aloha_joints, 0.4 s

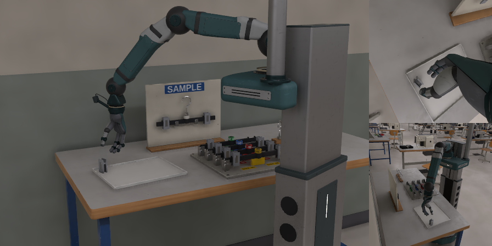R joints -27 72 67 39 111, 609 304 103, -4 61 -79, 9 -79 -61, 44, tips 15 17 125, 21 76 125, 4 76 125. Torso joints 817. Base. Camera -796 1296 593, 69 -69 -23, -71 -70 -1
[-0.464, 1.255, 1.174, 0.685, 1.940, 0.46, 0.015, 0.017, 0.125, 0.021, 0.076, 0.125, 0.004, 0.076, 0.125, 0.817, 0.000, 0.000, 0.000]

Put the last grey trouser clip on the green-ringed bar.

[-0.499, 1.326, 1.014, 0.800, 2.060, 0.46, 0.015, 0.017, 0.125, 0.021, 0.076, 0.125, 0.004, 0.076, 0.125, 0.817, 0.000, 0.000, 0.000]
